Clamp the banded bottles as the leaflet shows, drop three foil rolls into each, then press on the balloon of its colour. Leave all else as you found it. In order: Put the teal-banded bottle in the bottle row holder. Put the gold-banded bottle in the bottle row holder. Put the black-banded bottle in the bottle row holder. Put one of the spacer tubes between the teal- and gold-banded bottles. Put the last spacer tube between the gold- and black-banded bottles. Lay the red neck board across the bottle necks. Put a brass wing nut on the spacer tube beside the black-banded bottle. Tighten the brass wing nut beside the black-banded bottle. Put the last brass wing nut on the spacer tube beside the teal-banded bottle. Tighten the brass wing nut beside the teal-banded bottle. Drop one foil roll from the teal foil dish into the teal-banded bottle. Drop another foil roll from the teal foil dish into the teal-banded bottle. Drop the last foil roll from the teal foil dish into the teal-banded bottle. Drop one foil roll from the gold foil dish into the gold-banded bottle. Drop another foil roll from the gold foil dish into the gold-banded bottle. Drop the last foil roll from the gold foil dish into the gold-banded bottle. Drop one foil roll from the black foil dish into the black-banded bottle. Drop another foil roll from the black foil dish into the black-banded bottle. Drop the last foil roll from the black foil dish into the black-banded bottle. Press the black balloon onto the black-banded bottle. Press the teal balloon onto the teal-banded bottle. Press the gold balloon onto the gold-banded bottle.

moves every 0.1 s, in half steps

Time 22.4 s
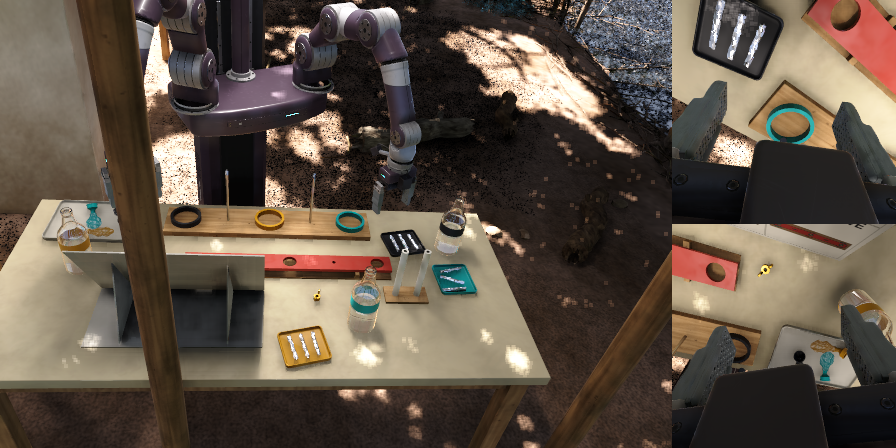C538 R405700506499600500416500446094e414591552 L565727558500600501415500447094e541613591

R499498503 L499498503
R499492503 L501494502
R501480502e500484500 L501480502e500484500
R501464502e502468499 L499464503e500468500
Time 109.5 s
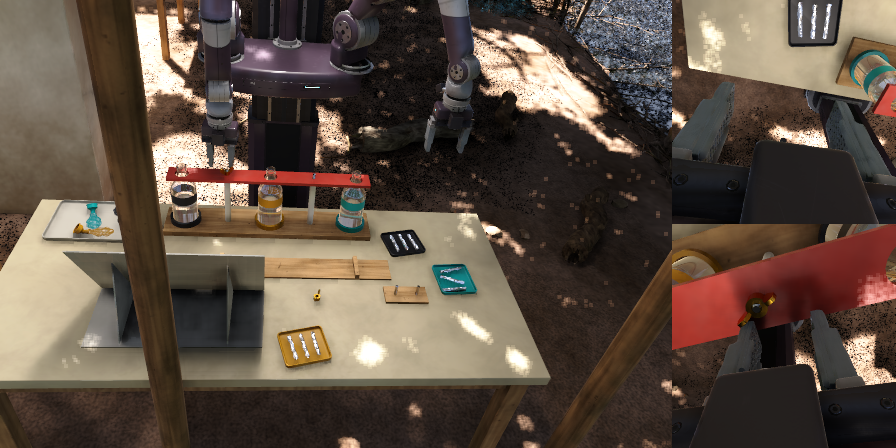C538 R443718577500600500400500494045e441591588 L596687575499600500401499490082e568571601

R518502455499470498500
R511500450499472498500
R502500448499472498500
R491500457500472500500
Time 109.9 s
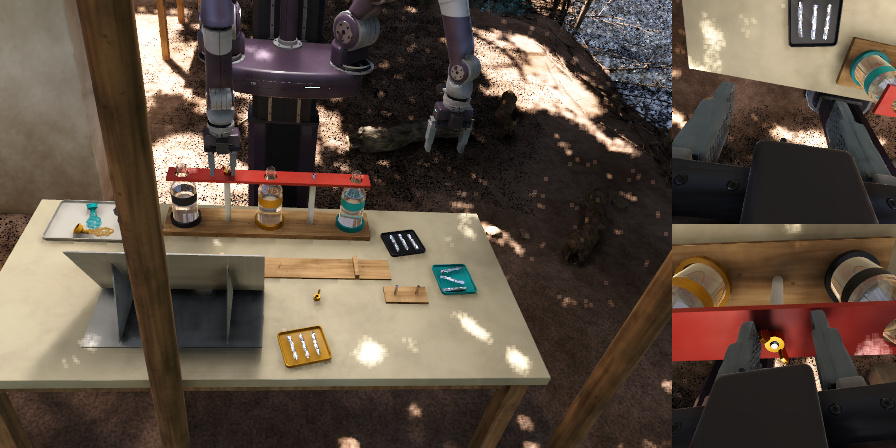C538 R445718567500600500404500472046e443591576 L596687575499600500401499490082e568571601

R484500468500472500500
R476498482499472498500
R472498495497472499500
R468500509498470501500
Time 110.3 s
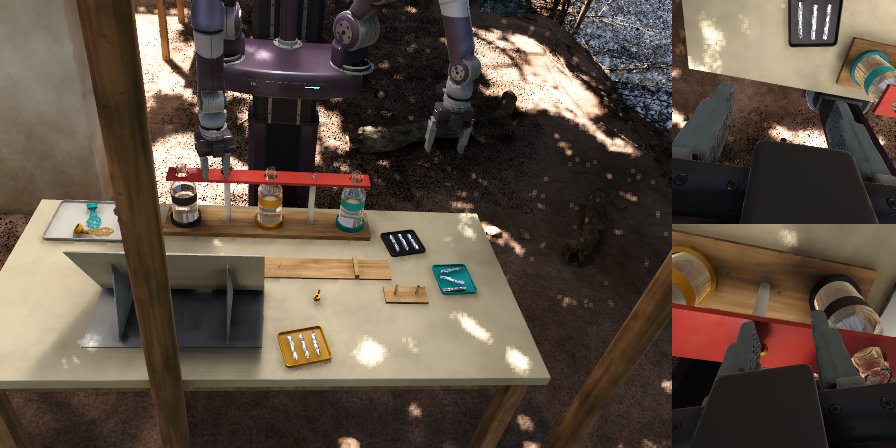C538 R440718564500600500412500452046e440591571 L596687575499600501401499490082e568571601

R469498522500470500500e477500525
R474498531500472500500e482496508 Le502502499
R480498537501472502500e487496505
R492498534499470503500e498498508
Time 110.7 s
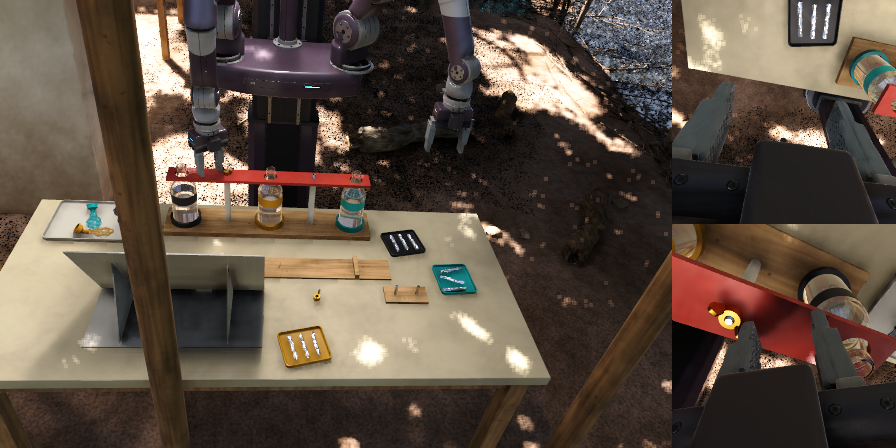C538 R435718570500600500424500435046e435591573 L596687575499600501401499490082e568571601

R504498528498472501500
R506500519500482500500
hold
hold
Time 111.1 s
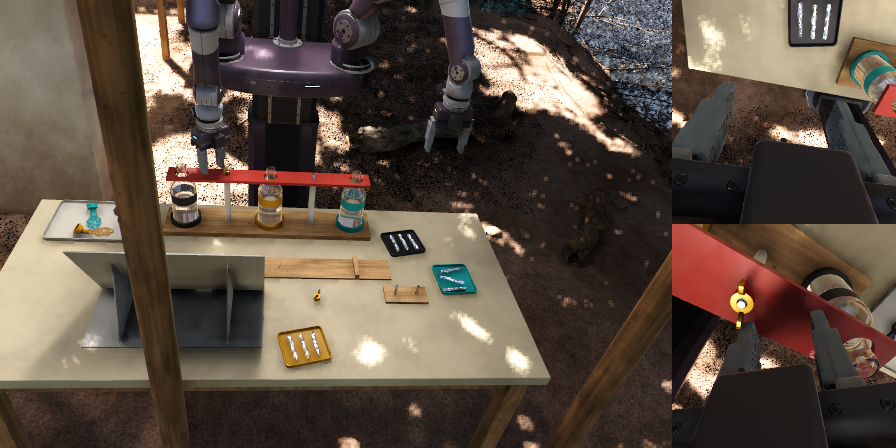C538 R436718573500600499432500427046e436591575 L596687575499600501401499490082e568571600

hold
R514498504500488500500
R530498504500476500500
R541498495500472500500
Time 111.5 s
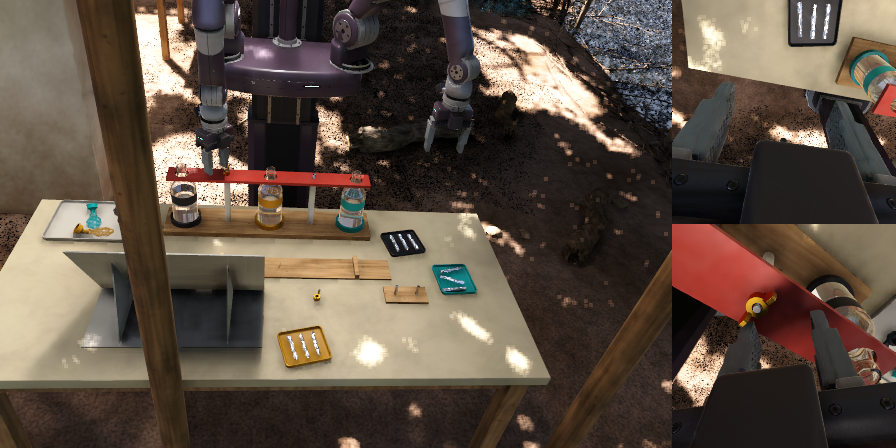C538 R440718573500600500440500420046e439591575 L596687575499600501401499490082e568571600

R546498488500470500500
R544498477500470500500e538502490 Le498500501
R540500470502472499500e532502484
R530500467501472497500e522502478 Le498500501
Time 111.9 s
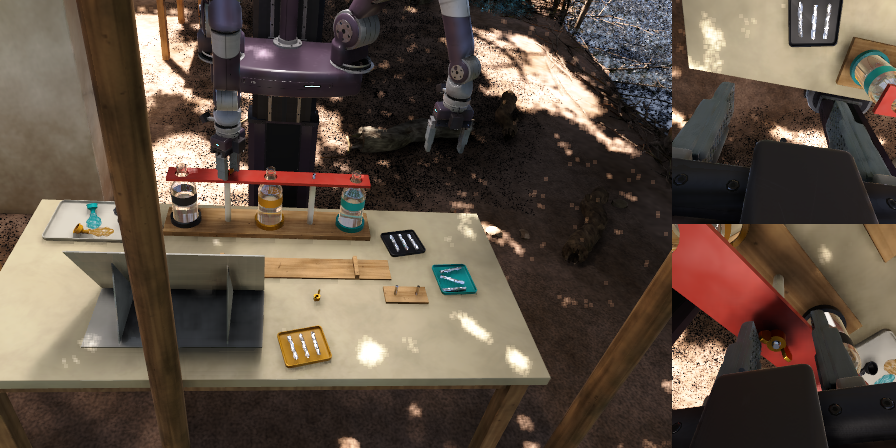C538 R450718568500600501459500409046e448591573 L596687575499600501401499490082e568571600

R515498466499470498500e510500478 Le498500501
R498498471497470499500e499500478 Le498500501
R484500477497472499500e487500477 Le498500501
R470500485499472498500e476500479 Le498502501
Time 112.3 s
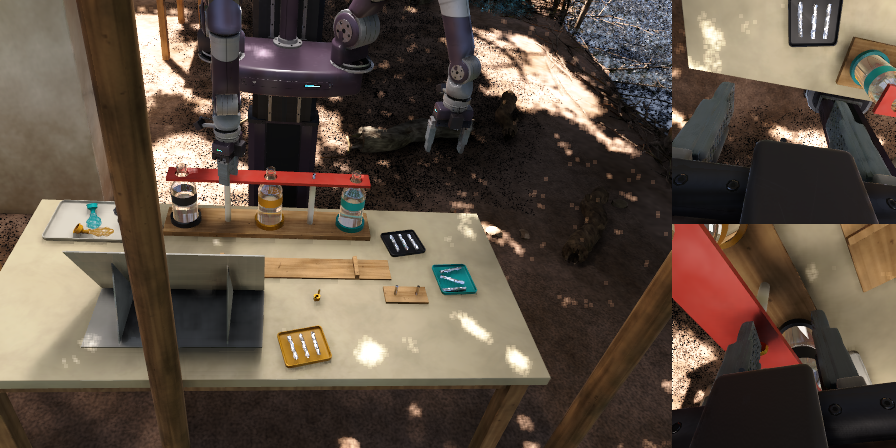C538 R449718562500600500480500402046e448591568 L596687575499600501401499490082e568571601

R462500494500472500500e469500483 Le497502502
R461500504500472500500e468500496
R460500511498470501500e470500503
R470498520498470501500e478498506
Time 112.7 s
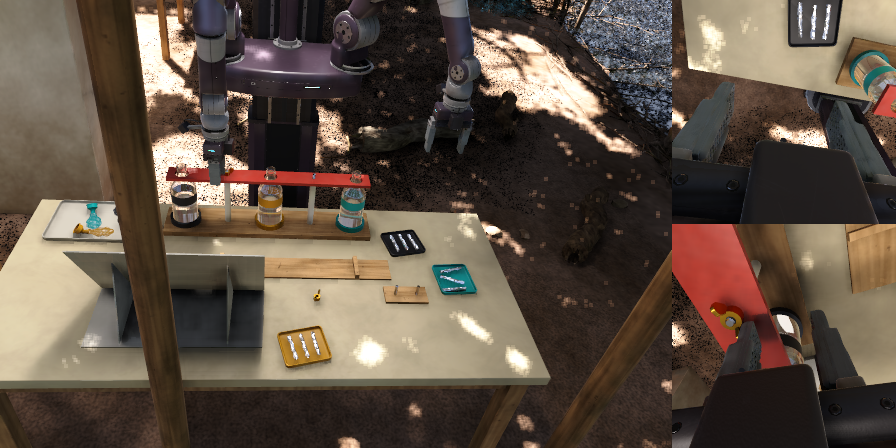C538 R441719562500600500501500400046e441591566 L596687575499600501401499490082e567571601

R483498526500470500500e487498505
R499500531501472502500e503500505
R513500532501472502500e519500505
R530498532500470500500e534500508
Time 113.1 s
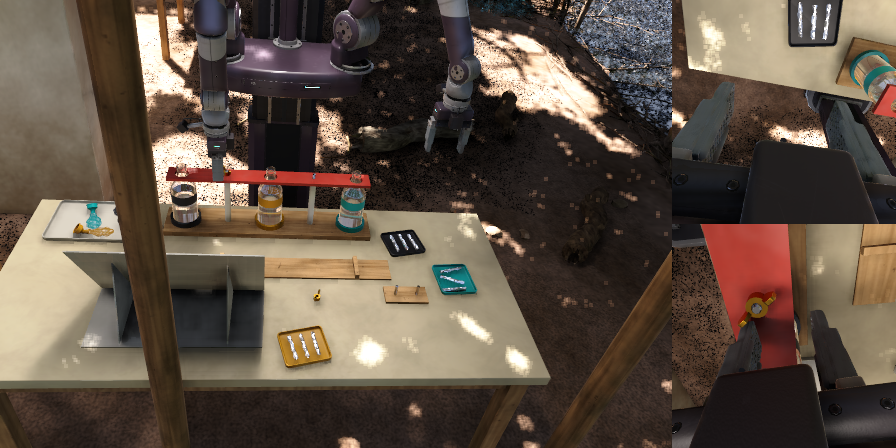C538 R443719568500600500523500403045e442591567 L596687575499600501401499490082e567571601

R537500532500470500500e540502509
R522504527500468500500e530506504
R506508522502466499500
R497512511502464499500
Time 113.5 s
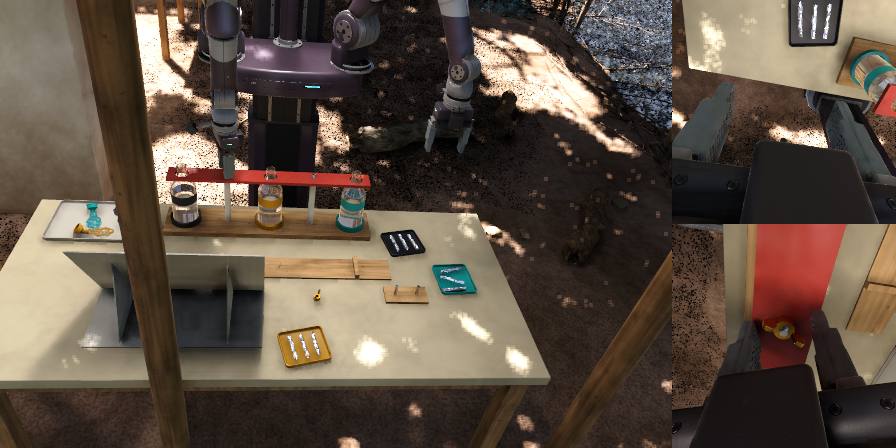C538 R447720573500600500546500411046e447592568 L596687575499600500401499490082e567571601

R496514505500464500500
R498508501500478500500
hold
hold
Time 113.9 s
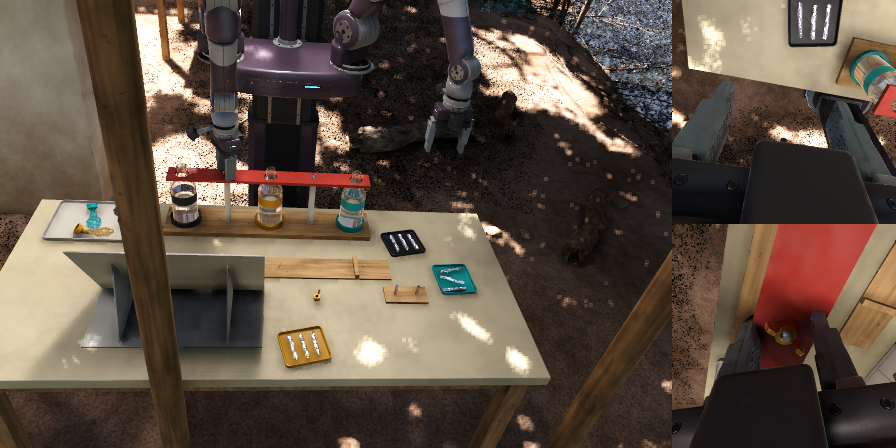C538 R447722573500600500557500418046e448594567 L596687575499600501401499490082e567571601

hold
R498498501499504498460
R497498499499508498460
R497498499500516500460
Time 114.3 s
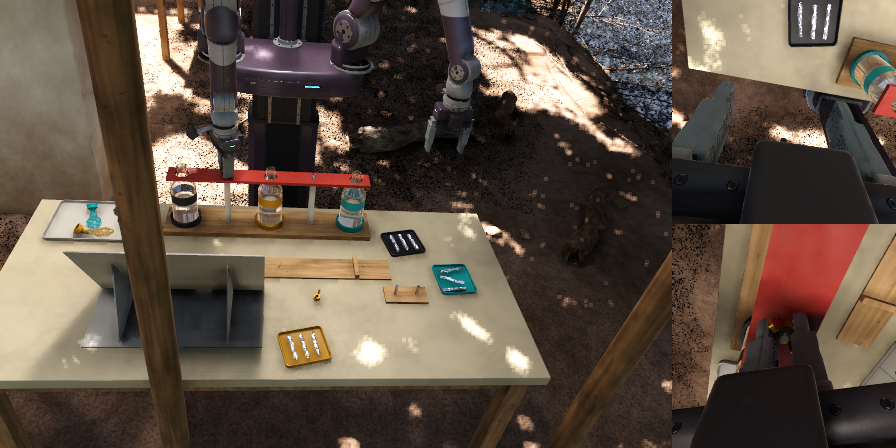C538 R447721572501600500554500416016e447594567 L596687575499600501401499490082e567571601

R498500504500528500483
R497500502498560501500
R497500502500590500500
R497500502500606500500
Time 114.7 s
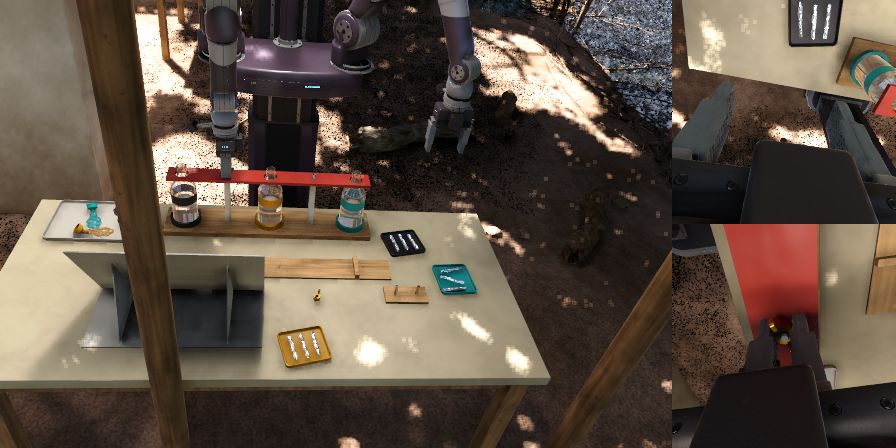C538 R447721573500600500507500400016e447594567 L596687575499600501401499490082e567571601

R497500502500610500500
R497500502500612500500
R498500501500610500500
R498500501500610500500
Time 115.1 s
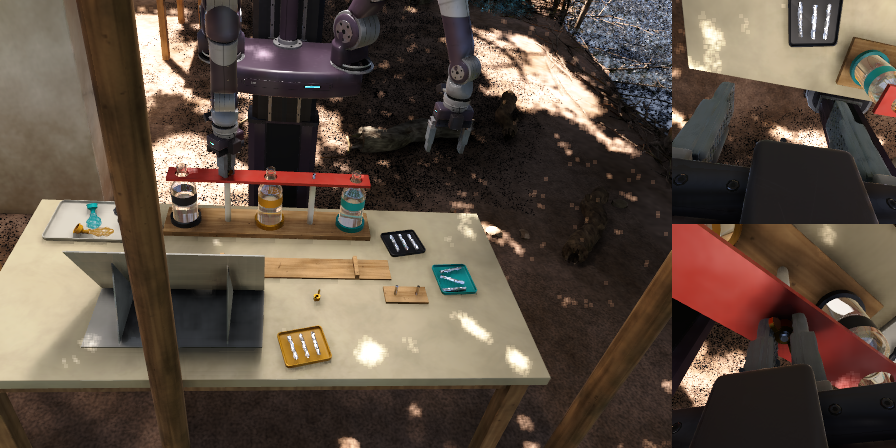C538 R447722573500600500432500426016e447594568 L596687575499600501401499490082e567571601

R498500501500606500500
R496500500500586500500
R496500500500564500500
R496500500500556500500
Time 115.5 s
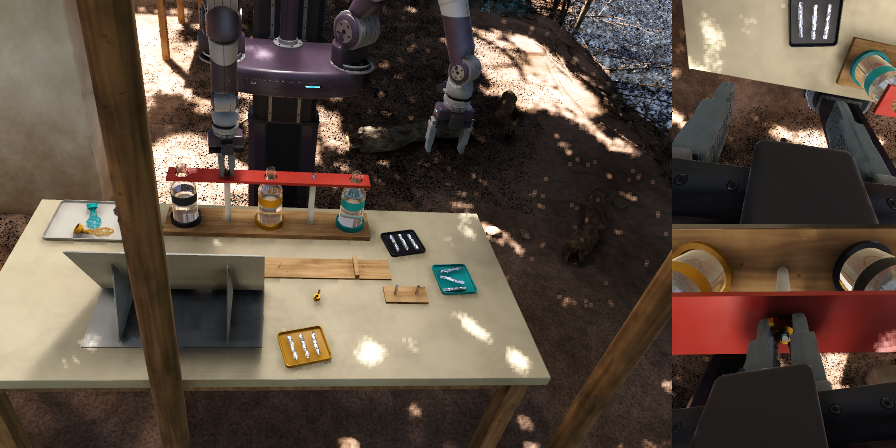C538 R447722573500600500403500477016e447594568 L596687575499600501401499490082e567571601

R496500500500554500500
R496500500499552498500
R496500500499552498500
R496500500500554500500
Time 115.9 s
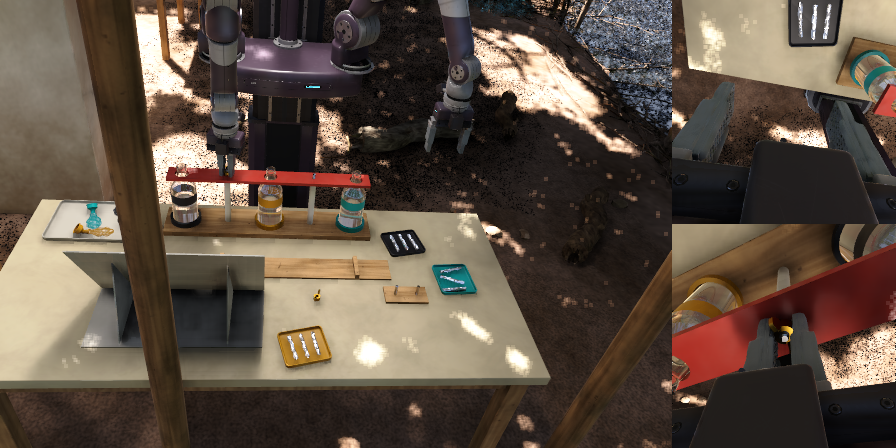C538 R447722573500600500401500516016e447594568 L596687575499600501401499490082e567571601

R496500500500554500500e502500492 Le498500501
R496500500500552500500
R496500500500552500500
R496500500500554500500
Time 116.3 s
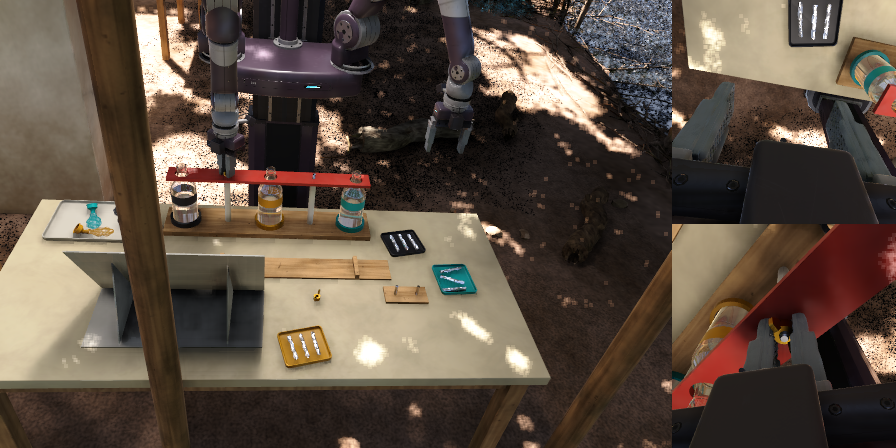C538 R447722573500600500415500552016e447595567 L596687575499600501401499490082e567571601

R496500500500554500500
R496500500500552500500
R494500501500552500500
R494500501500554500500
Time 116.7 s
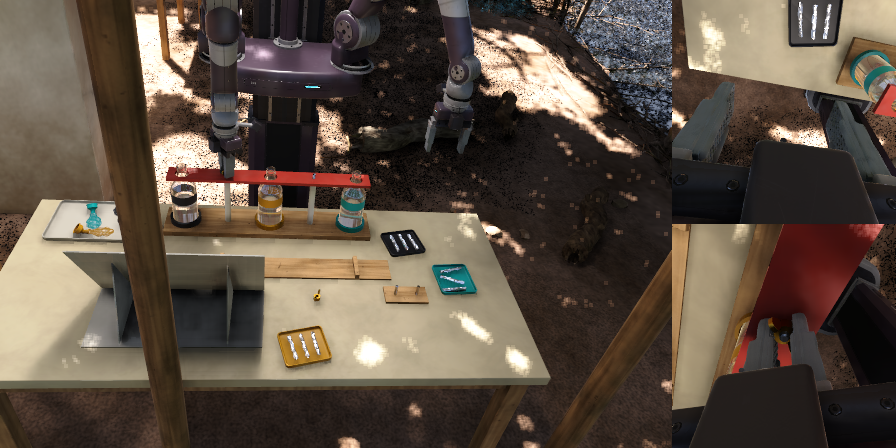C538 R447722573501600500441500581016e447595567 L596687575499600501401499490082e567571601

R494500501500554500500
R494500501500554500500
R494500501500552500500
R494500501500542500500
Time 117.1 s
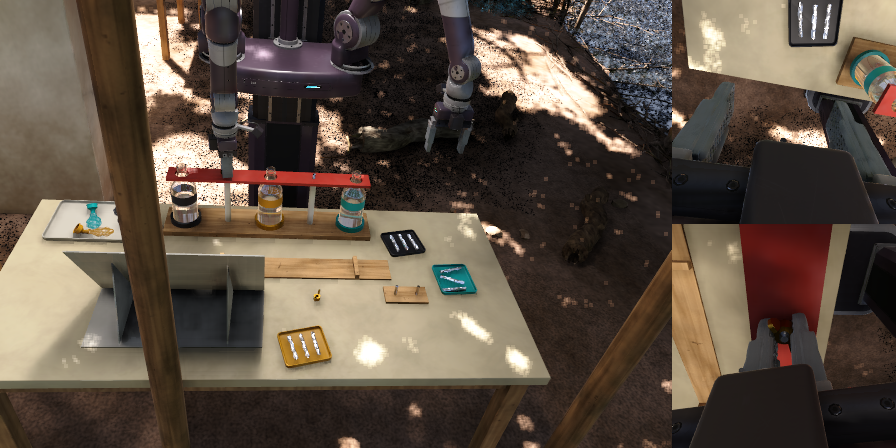C538 R447722573501600500473501596016e447595567 L596687575499600501401499490082e567571601

R494500501501530502500
R494500501501524502500
R497500502500500500500
hold
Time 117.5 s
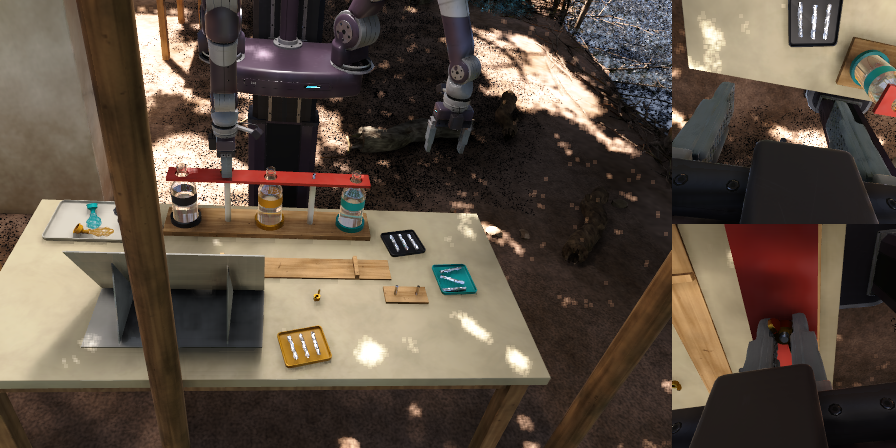C538 R447722573501600500480500598016e447595567 L596687575499600501401499490082e567571601

hold
hold
hold
R497500502500498500534
hold
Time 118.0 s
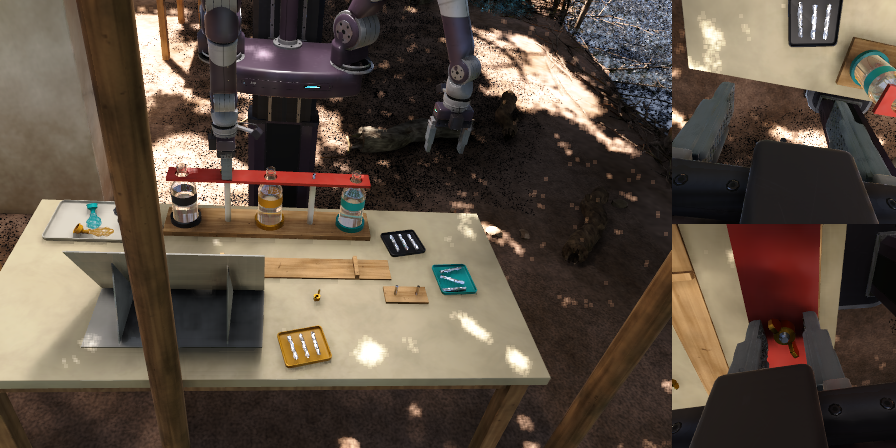C538 R447722573501600500479500598048e447595567 L596687575499600501401499490082e567571601

hold
hold
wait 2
R497472502 L478516485495504496500
R491446500 L454534468492508491500
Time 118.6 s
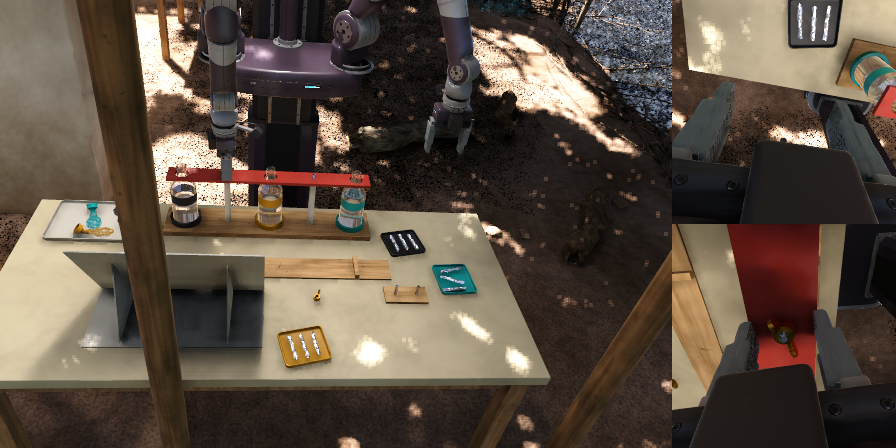C538 R447720573501600500479500598050e447592568 L595688574500600499400500491082e566572600

R468440496499498503500 L437546458490512490500
R441448490501494502500 L430552450488514491500
R420452486500490500500 L428558447486516492500
R409452483500490500500e418454517 L427558445484518493500e483522470
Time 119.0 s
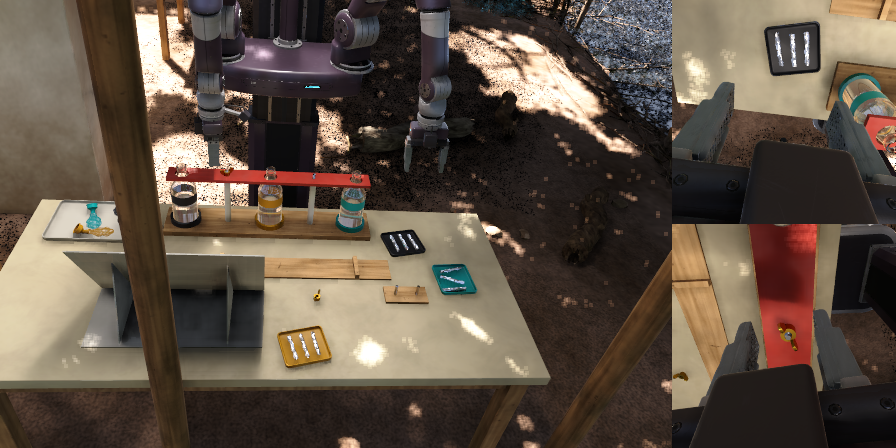C538 R436708570500600499475501597050e435581574 L581700563507599492400507500082e561578590

R406454485501490502500e423458519 L427558445484518493500e469546449
R406454485503490501500e432464534 L427560445485518495500e465550442
R406456480501490502500e440470544 L427558440486518496500e458554446
R402456478500492500500 L426558439485516497500e453558451
